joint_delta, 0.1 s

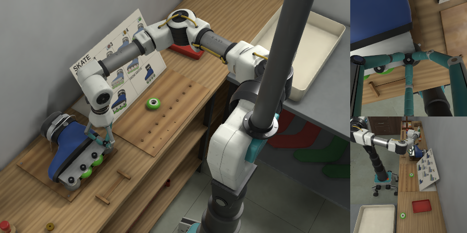R joints 81 20 -99 86 -98 78 26, 497 27 96, 0 0 -100, -75 -66 0, 16, tips 0 -15 199, 13 7 199, -12 8 199. Torso joints 443. Base. Camera -178 689 1487, 30 -52 -80, -84 -55 4

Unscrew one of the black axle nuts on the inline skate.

R508499488501508491130485t500509497i486492495m513493495
